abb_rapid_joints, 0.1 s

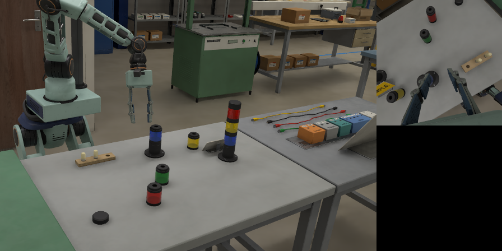R joints 38 31 79 120 -62 58 95, 480 136 165, 36 -12 -92, -36 -93 -2, 53. Torso joints 296. Camera 1756 -724 787, -70 60 -39, 63 78 8
MoveAbsJ [38.2,30.8,79.3,119.6,-62.2,57.6,94.5], vmax, fine, tool0;
g_MoveTo 52.8;
Set_torso [296.1];

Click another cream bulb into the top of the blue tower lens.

MoveAbsJ [51.7,29.6,85.2,125.2,-61.9,53.8,89.2], vmax, fine, tool0;
g_MoveTo 36.4;
